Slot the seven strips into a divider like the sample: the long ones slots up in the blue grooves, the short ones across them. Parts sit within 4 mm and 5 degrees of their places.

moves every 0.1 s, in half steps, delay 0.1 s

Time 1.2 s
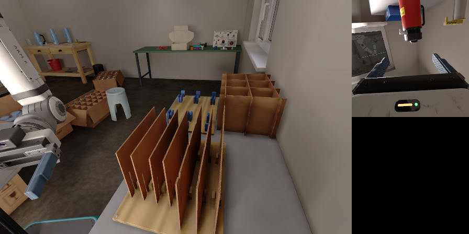C531 R430554283523512403597496522110e394456339

hold
B500500504
B500500513
B500500528
B500500545
R500500503 B500501560
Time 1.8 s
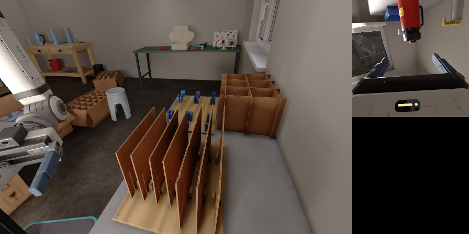C531 R431554285525512404597496524110e394456341

B500501574
R501500501 B501502586
B501503595
R500500503 B502504602
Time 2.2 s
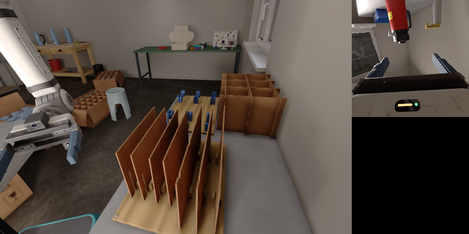C531 R437554301538512408592496538110e392457350

R500500503 B501504607
B502506605
B502509597
B501509589
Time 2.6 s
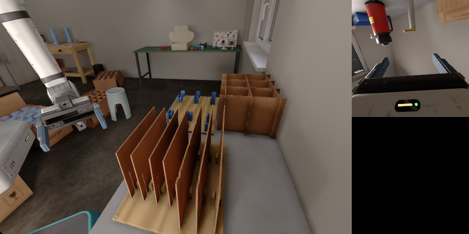C531 R443554326558512419581496558110e388457364

B500511581
B502513568
R501500501 B502514554
B501513537
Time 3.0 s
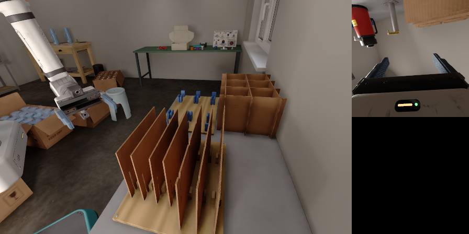C531 R443554348572512432569496572110e382456375

R500500494 B501514519
B504515511
R501500499 B509515508
B515515504
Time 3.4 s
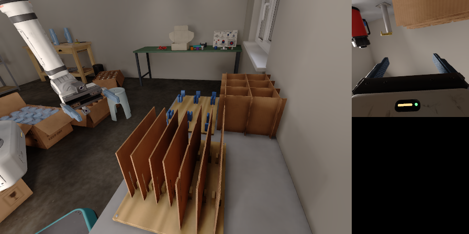C531 R443554357577512437564496577110e381456379

B521515498
B527514498
B532514500
B536514502
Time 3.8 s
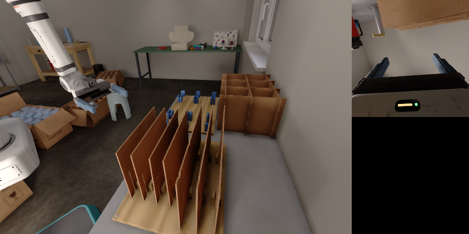C531 R449554368579512441560496580110e385456388

B540514505
B544513507
B547513509
B548513511
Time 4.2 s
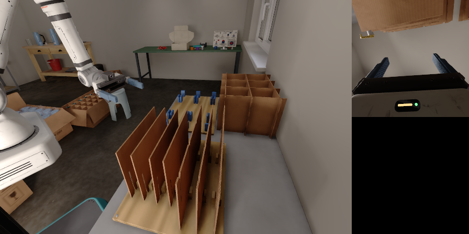C531 R460554386582512444556496583110e396456402

B549513512
B549513512
B549513511
B547513511
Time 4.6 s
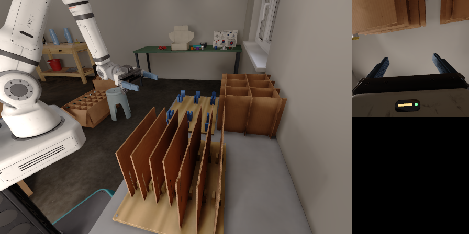C531 R473554409586512450551496586110e407456421

B545513510
B542513509
B538514506
B533514503
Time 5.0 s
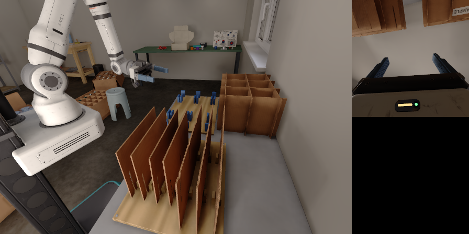C531 R483554432589512455545496589110e417456440

B528514501
R499500499 B522514498
B516515495
B510515491
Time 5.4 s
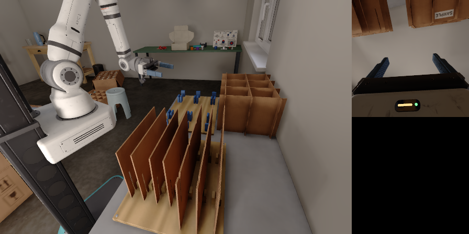C531 R489554448591512459541496591110e423456453

B504516487
hold
hold
hold
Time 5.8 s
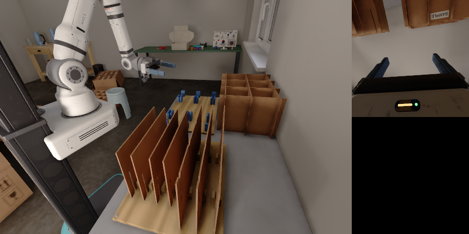C531 R492554451591512459541496591110e425456456

hold
hold
hold
hold
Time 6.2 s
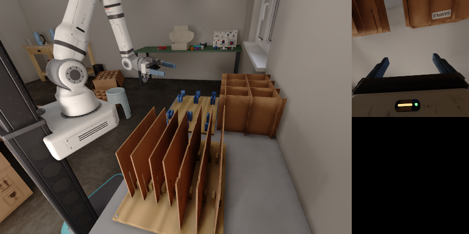C531 R492554450590512458542496591110e425456455

R503490492499506501460 B500500500
R506478478496516504460
R511472459495530510460
R513466438494544514460
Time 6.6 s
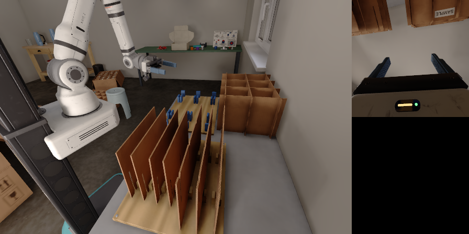C531 R493552448588513453547498588099e425455454

R516470427495552518460
R518478428496554523460
R518482428499554525460
R516486427504554524466
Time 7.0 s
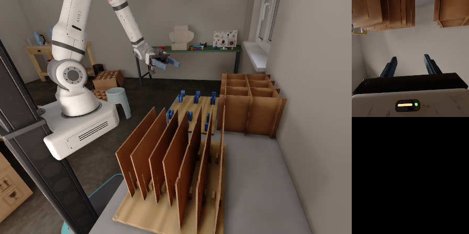C531 R496546433562521425575510565063e427452445

R516494427508552526500
R516498430512550527500
R516502430518548527500
R518506431522548526500
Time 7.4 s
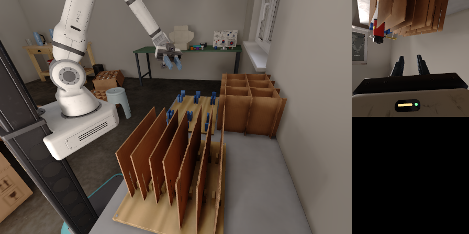C531 R499544417523534409592524532029e435453437

R519510433528546523500
R518512434532544522500
R518516434535542519500
R522518436539540515500
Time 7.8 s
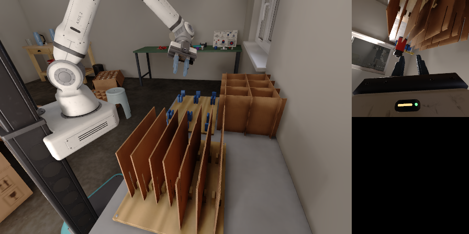C531 R503546402482553417592538505029e444456428

R525522436542538510500
R527524436544536506500
R530526436547534500500
R533528436548532496500
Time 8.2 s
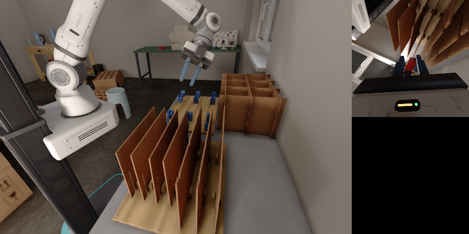C531 R508551388456573447588547492029e454460414

R533528436550530489500
R536530436549528482500
R539532433545526474500
R543532432542526469500
